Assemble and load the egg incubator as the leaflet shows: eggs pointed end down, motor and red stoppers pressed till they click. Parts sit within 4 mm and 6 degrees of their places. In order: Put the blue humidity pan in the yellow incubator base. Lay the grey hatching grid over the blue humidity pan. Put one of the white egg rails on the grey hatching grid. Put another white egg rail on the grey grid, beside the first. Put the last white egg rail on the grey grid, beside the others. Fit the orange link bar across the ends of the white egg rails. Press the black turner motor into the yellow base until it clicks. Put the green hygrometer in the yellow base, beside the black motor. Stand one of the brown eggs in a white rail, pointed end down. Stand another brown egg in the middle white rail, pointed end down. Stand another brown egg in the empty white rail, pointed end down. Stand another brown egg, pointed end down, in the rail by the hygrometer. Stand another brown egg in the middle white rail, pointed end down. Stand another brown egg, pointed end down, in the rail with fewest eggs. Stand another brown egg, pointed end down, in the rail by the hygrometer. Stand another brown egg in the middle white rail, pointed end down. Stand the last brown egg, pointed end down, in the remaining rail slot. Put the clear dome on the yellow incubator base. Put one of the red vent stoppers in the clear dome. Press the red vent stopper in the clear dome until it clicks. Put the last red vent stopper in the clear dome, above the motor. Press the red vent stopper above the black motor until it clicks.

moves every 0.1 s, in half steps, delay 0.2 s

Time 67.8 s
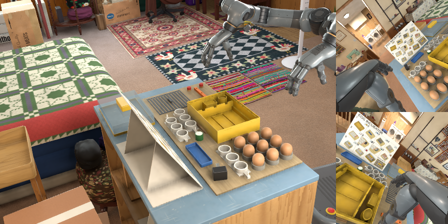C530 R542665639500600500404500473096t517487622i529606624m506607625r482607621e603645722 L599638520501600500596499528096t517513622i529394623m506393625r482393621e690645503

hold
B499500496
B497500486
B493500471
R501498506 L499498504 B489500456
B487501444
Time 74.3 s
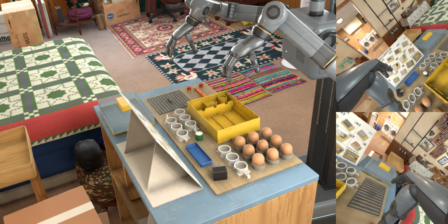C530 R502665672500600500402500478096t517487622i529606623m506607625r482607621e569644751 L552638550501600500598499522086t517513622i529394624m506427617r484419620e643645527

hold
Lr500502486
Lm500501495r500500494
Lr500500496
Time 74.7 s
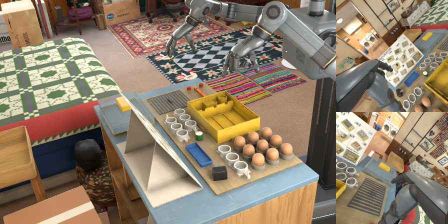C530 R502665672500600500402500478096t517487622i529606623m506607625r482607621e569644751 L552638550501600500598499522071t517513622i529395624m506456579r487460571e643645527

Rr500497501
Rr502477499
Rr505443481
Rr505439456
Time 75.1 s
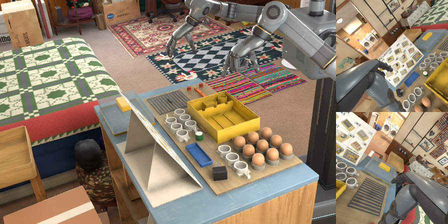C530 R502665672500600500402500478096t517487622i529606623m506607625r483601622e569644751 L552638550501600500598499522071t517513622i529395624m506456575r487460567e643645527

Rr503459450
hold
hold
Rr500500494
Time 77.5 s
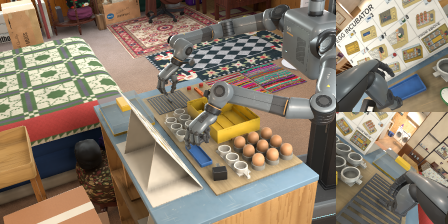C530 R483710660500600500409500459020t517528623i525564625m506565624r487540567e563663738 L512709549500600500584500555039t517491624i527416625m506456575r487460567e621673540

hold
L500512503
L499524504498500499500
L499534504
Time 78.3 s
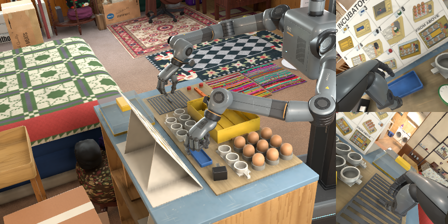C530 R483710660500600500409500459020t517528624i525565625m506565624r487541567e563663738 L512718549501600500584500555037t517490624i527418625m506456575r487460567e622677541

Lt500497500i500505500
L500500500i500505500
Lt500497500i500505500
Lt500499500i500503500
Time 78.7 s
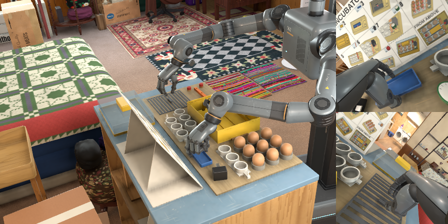C530 R483710660500600500409500459020t517528624i525565625m506565624r487541567e563663738 L512719549500600500584500555031t517487624i526424625m506456575r487460567e622676541

Lt500494500i499506499m500500498r500500498
Lt500490499i499510498m500500497r500500497
hold
L500498500t501488499i499511498m500500497r500500497
L500482500m500500497r500500497
L502462501m500500497
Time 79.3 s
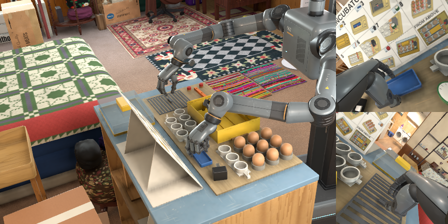C530 R483710660500600500409500459020t517528624i525565625m506565624r487541567e563663738 L512719549501600500584500555029t516486624i526425625m506456572r487459564e622676541

L503434505i499511498m500500497r500500497
L509416515
L526424544m500500497r500500497
L547448576501502498500
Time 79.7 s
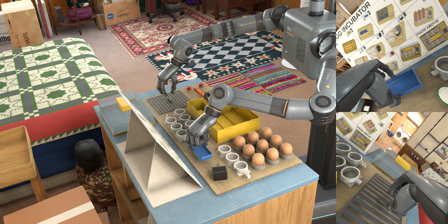C530 R483710660500600500409500459020t517528624i525565625m506565624r487541567e563663738 L513707550500600500584500555029t516486624i526425625m506456568r487459560e621673540

R501500498500498500500 L559476593t503489499m500500497r500499498
L560492598e506510502
R500500500500500500500 L560500601e501514506
L562502602m500499498r500499499e496520512
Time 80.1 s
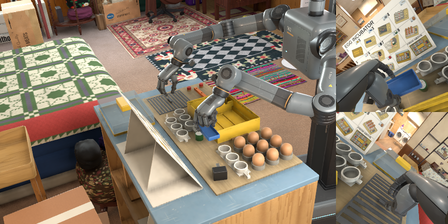C530 R483710660500600500409500458020t517528624i525565625m506565624r487541567e563663738 L524700569500600500584500554029t517486624i526425625m506456565r487459558e623673539

Re503506500 L562502602e489522517
L561502600
L554510589501498498500
R500498500 L544522576
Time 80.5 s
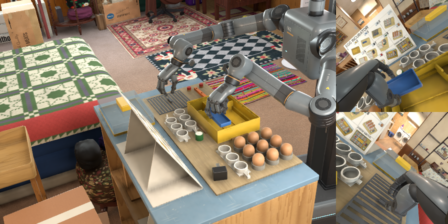C530 R483710660500600500409500458020t517528624i525565625m506565624r487541567e563664737 L538699590500600500584500554030t517486624i526425625m506455563r487458557e622678542

L528542548
L512556520
L503554505
L500540500
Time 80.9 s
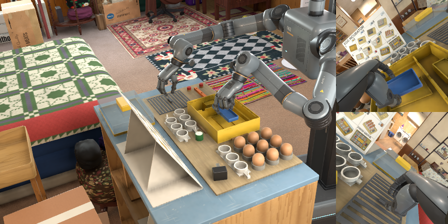C530 R483710660500600500409500458020t517528624i525565625m506565624r487541567e563664737 L545707601500600500584500555030t517486624i526425625m506455563r487458557e621683546

L500522500
hold
hold
hold
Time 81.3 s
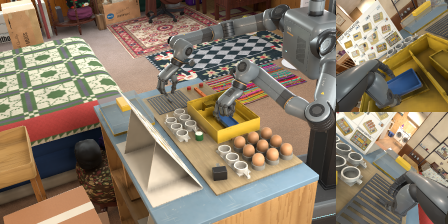C530 R483710660500600500409500458020t517528624i525565625m506565624r487541567e563664737 L545713601501600501584499555030t517486624i526425625m506455563r487458557e623685546

L500500500499502494500
L502500501500504484500e484490500
L502502501501504483500
L500506500500502490500
L500510500501500496500
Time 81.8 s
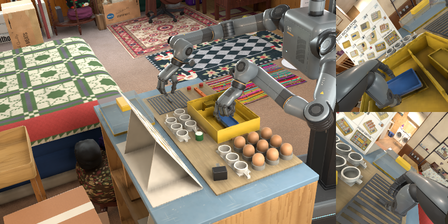C530 R483710660500600500409500458020t517528624i525565625m506565624r487541567e563664737 L545713601507600500584494553030t517486624i526425625m506455563r487458557e620684546

L499510502
L493506502
L489502504
L492502504500500503500
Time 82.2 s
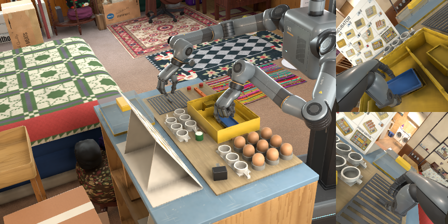C530 R483710660500600500409500458020t517528624i525565625m506565624r487541567e563664737 L545715601511599501584490553030t517486624i526425625m506455563r487458557e620684547

L500504503498500509500
L504506501500500513500
L504506501502500514500
L506506499500500513500
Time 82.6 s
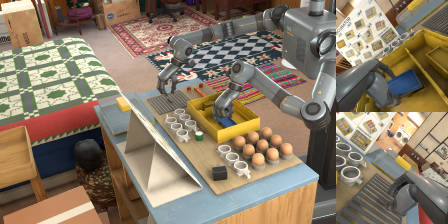C530 R483710660500600500409500458020t517528624i525565625m506565624r487541567e563664737 L544716602507600500585494553030t517486624i526425625m506455563r487458557e621685547

L506506499500500510500
L506508499501500506500
L506508499500500503500
L504506498
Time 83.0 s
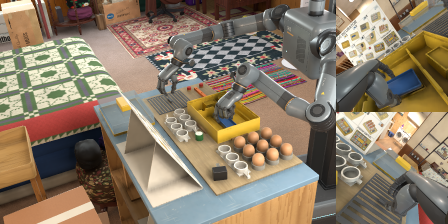C530 R483710660500600500409500458020t517528624i525565625m506565624r487541567e563664737 L544717602498600501585501553030t517486624i526425625m506455563r487458557e624685545

L502506497
hold
Lt500488498r500499499
hold
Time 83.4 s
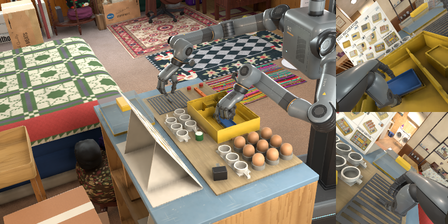C530 R483710660500600500409500458020t517528624i525565625m506565624r487541567e563664737 L545718602497600501585502553030t518486624i526425625m506455563r487458557e625686545

R500504500 Lt500494499i500505499
R500516500 L500502500t501500500i500501500r500501501
R501528498 Lt500501500i500499500
R503536500 Lt500502500i500499500
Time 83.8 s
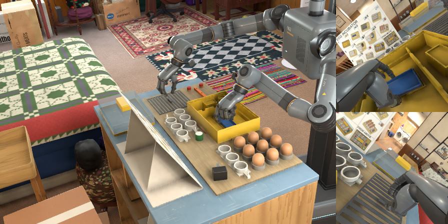C530 R483712660500600500409500458020t517528624i525565625m506565624r487541567e564664737 L545718602497600501585502553030t517486623i526424625m506455563r486457556e625686545

R502536501t500505500i499494500m500496501 Lt500502500i500498500
R500530503 Lt500503500i500498500
R502518501t500505500i499494500m500495500 L500490500i500498500
R500508500t500505500i499494500m500494500 L501474498t500500501i500497500m500501503r500501503
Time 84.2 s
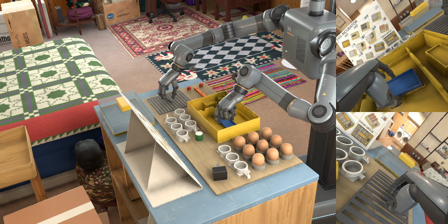C530 R483719660500600500409500458014t517531624i525561625m506563625r487541567e564667737 L545718602497600501585502553034t517489624i526422625m506455563r487458557e625686545

Rt500504500i499494500m500494500 L501448498t500499500m500500506r500501505
Rt500504500i499493500m500495500 L501426496m500500506r500502506e479478494
Rt500499499i500498499m500494499 L502424481500506500500m500500506r500501506e494470482
Rt500504499i500496498m500498499 L505438455500518497500m500500505e526462464
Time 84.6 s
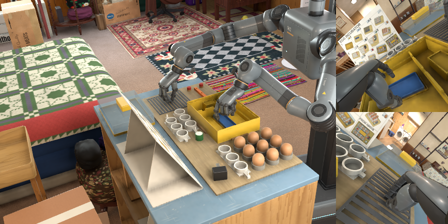C530 R483720660500600500409500458005t517534624i524556626m506557625r487541567e564667737 L545708601497600501585502553035t517489624i527420625m506456568r487459562e623683545

R503500500t501511497i500494497m500496498r500500498 L508456435500528497500m500501505r500500503
Rt502518495i499492497m500495497r500500497 L512466420498532499500t499499500
Rt502518494i499491497m500494497 L511472415500534500500
Rm500493496r500500497 L510472413500534500500
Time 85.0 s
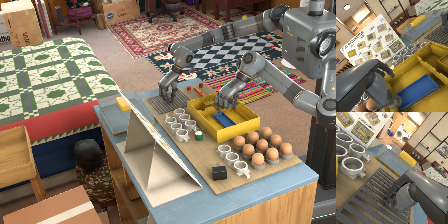C530 R483720660500600500409500458003t517535624i524555625m506555625r487541565e564667737 L546697588499600501593501537035t517489624i527420625m506456574r487460566e633674536

Ri499490496r500500497 L510472413498534499500
L510472413498534499500
Rr500500497 L509472415498534499500
L509474418498532499500
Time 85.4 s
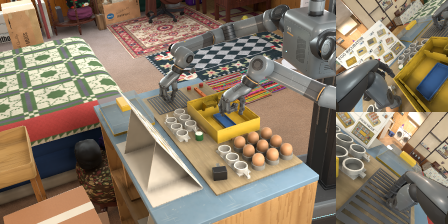C530 R483720660500600500409500458003t517536624i524555625m506555624r487541562e564667737 L548691569500600501599500512034t517488624i527420625m506457574r487460566e651663529

L507476429498526499500
Rm500493497r500501497 L506484451501518498500
L504490472500512500500
L502496488
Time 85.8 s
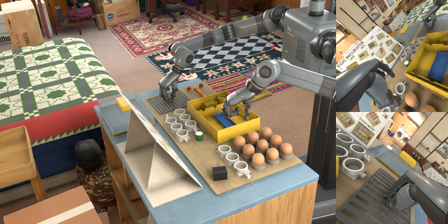C530 R483720660500600500409500458003t517536624i524555625m506555624r487541559e564667737 L550687555500600501600500492034t517488624i527420625m506457574r487460566e659658528

hold
Rr500501499 L500500500
hold
R500488500
R500470500
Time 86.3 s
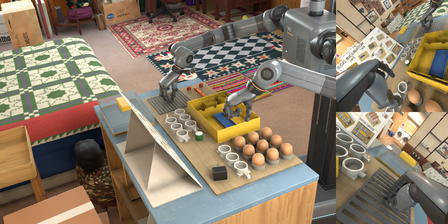C530 R483720660500600500409500458003t517536624i524555625m506555625r487542557e564667737 L550686553500600500599500490034t517488624i527420625m506457574r487460566e659658528

R502440497
R510412490
R534412470
R563442443e492486491
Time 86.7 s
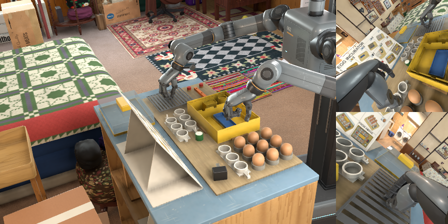C530 R483711660500600500409500459003t517536624i524555625m506555625r486543557e563663738 L550686553500600500599500490034t517488624i527420625m506457574r487460566e659658528

R584476423
R592492412
R594500414
R594500414501500498500
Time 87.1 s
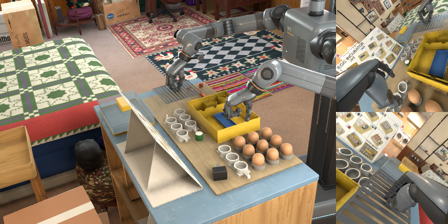C530 R498700647500600500409500459003t517536624i524555625m506555625r486543557e561661735 L550686553500600500599500490034t517488624i527420625m506457574r487460566e659658528

R594500414e484508444
R594498414e486512438
R594500414e487512429
R591500414
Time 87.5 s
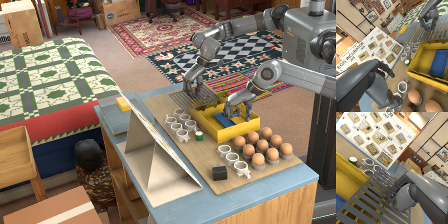C530 R518700628500600500409500459003t517536624i524555625m506555625r486543557e558663724 L550686553500600500599500490034t517488624i527420625m506457574r487460566e659658528

R591502417
R585498422
R566504440e502506433
R537516466
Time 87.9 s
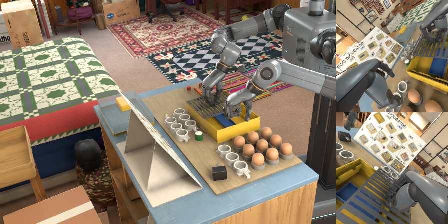C530 R538700609500600500409500459003t517536624i524555625m506555625r486543557e556663707 L550686553500600500599500490034t517488624i527420625m506457574r487460566e659658528

R516518487
hold
hold
hold
